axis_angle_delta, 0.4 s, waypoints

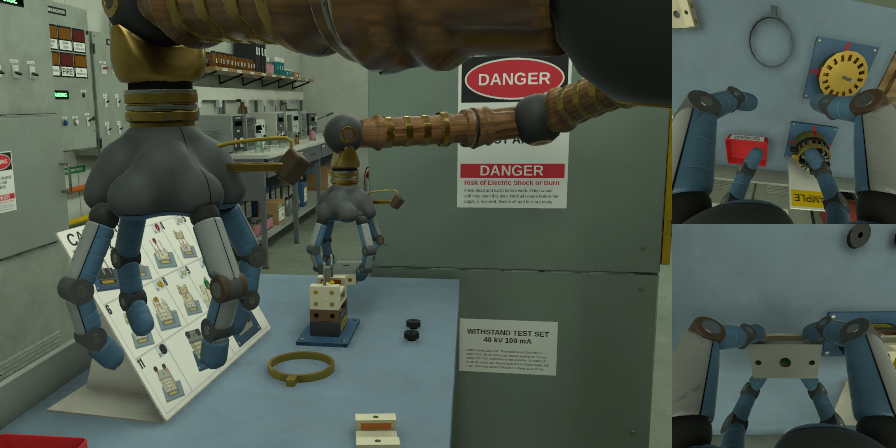R 753 -301 929, -1 0 -100, 51 86 0, 76, tips 0 -48 178, 47 -1 178, -1 48 178, -48 0 178. L 539 541 1079, 0 0 -100, -93 37 0, 99, tips 0 59 179, 60 0 179, 0 -59 179, -59 0 179. Camera 155 1022 1274, 42 -89 -17, -91 -42 -2

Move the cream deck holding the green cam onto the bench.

right position: 0.1 -0.2 -6.1; rotation: -0.47 -0.88 -0.11 0.5; gripper: 6.1; thumb: 0.0 0.8 -0.3; index: -1.1 0.4 -0.4; middle: 0.4 -1.0 -0.3; ring: 1.4 -0.6 -0.5
left gripper: 9.9; thumb: 0.0 0.0 0.0; index: 0.0 0.0 0.0; middle: 0.0 0.0 0.0; ring: 0.0 0.0 0.0
